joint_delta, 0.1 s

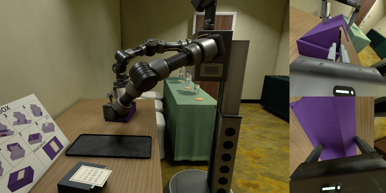R joints 93 -18 -126 42 -70 36 63, 581 18 962, -14 0 -99, -99 2 14, 104. L joints 71 35 -131 66 40 52 -88, 559 150 940, -2 -98 -19, -99 -1 17, 13. Torso joints 820. Base. Camera 246 1196 1299, 15 -95 -26, -99 -16 1

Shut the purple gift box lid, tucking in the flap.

R497498495494502503498499 L493485512490445484376500 T501 B500500500
